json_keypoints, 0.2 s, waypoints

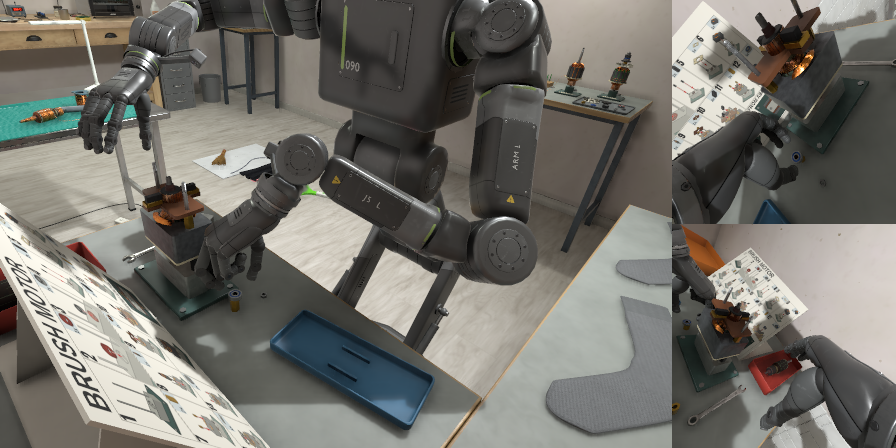R 435 -246 1021, 26 18 -95, 79 54 31, 96, tips 15 -12 123, 21 106 124, 4 106 125, -13 107 122, -29 105 102. L 418 45 888, 0 1 -100, -90 43 1, 35, tips 15 -22 125, 24 -72 126, 6 -72 125, -10 -40 66, -21 -39 60. Base. Camera 694 490 1303, -64 -56 -52, -69 72 6
{"right": {"points": [404.2, -266.7, 1134.8, 389.4, -276.7, 1002.7, 480.5, -214.6, 1038.8], "thumb": [15.2, -12.2, 123.0], "index": [21.0, 105.6, 124.2], "middle": [3.8, 105.9, 125.1], "ring": [-12.7, 107.2, 121.6], "little": [-28.6, 104.7, 102.1]}, "left": {"points": [418.4, 44.0, 1008.0, 393.2, 57.0, 888.1, 443.3, 33.2, 887.8], "thumb": [15.3, -21.7, 124.6], "index": [23.8, -72.0, 125.6], "middle": [6.1, -72.3, 125.4], "ring": [-9.8, -40.2, 66.0], "little": [-21.3, -39.4, 59.6]}, "base": [0.0, 0.0, 0.000]}

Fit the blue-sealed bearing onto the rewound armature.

{"right": {"points": [404.2, -266.8, 1134.7, 389.8, -276.8, 1002.7, 480.4, -215.0, 1038.6], "thumb": [15.3, -13.1, 122.8], "index": [21.0, 105.8, 124.1], "middle": [3.8, 106.1, 125.0], "little": [-28.4, 104.1, 102.2]}, "left": {"points": [418.6, 44.8, 1004.0, 393.5, 57.8, 884.2, 443.3, 34.1, 883.9], "thumb": [15.4, -21.6, 124.7], "index": [23.7, -71.6, 125.8], "middle": [6.1, -72.5, 125.5], "ring": [-9.8, -40.2, 66.1], "little": [-21.1, -39.4, 59.7]}, "base": [0.1, 0.1, 0.000]}
